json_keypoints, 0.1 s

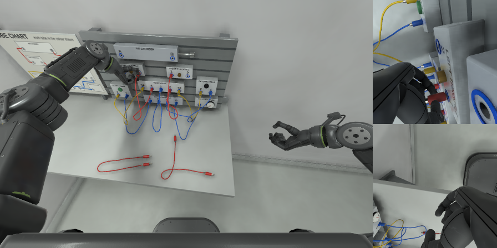R 426 -303 201, 66 74 -15, -20 -2 -98, 15, tips 14 20 91, 14 58 92, 5 37 62, -9 34 55, -18 33 50. L 719 217 236, 42 -87 -26, 6 -25 97, 1, tips 12 -29 90, 16 -48 92, 5 -38 52, -9 -36 47, -18 -35 43. Base. Head 0 52. Camera 126 0 613, 62 0 -78, 0 -100 0
{"right": {"points": [347.3, -392.2, 218.3, 429.5, -303.1, 217.7, 422.7, -303.8, 183.6], "thumb": [14.0, 20.3, 90.7], "index": [14.0, 58.4, 91.6], "middle": [5.1, 36.9, 62.4], "ring": [-8.7, 34.1, 55.4], "little": [-18.1, 32.9, 50.0]}, "left": {"points": [668.3, 321.2, 266.4, 719.4, 214.0, 245.9, 718.1, 219.4, 225.5], "thumb": [11.9, -29.4, 89.7], "index": [15.8, -48.0, 92.0], "middle": [5.1, -38.2, 52.4], "ring": [-8.8, -35.9, 46.7], "little": [-18.2, -34.7, 42.8]}, "base": [0.0, 0.0, 0.000], "head": [-0.001, 0.900]}

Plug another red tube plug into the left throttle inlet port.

{"right": {"points": [348.5, -392.5, 217.8, 430.6, -303.4, 216.9, 423.9, -304.1, 183.1], "thumb": [14.0, 20.2, 90.7], "index": [14.6, 58.4, 91.9], "middle": [5.0, 36.1, 61.6], "ring": [-8.7, 34.1, 55.5], "little": [-17.9, 32.9, 50.1]}, "left": {"points": [675.8, 319.4, 267.5, 726.9, 212.4, 246.5, 725.8, 217.5, 227.2], "thumb": [17.1, -48.7, 77.0], "index": [19.3, -27.8, 77.1], "middle": [5.1, -38.2, 52.3], "ring": [-9.0, -36.1, 46.5], "little": [-17.9, -34.7, 42.9]}, "base": [0.1, 0.0, 0.000], "head": [-0.002, 0.897]}
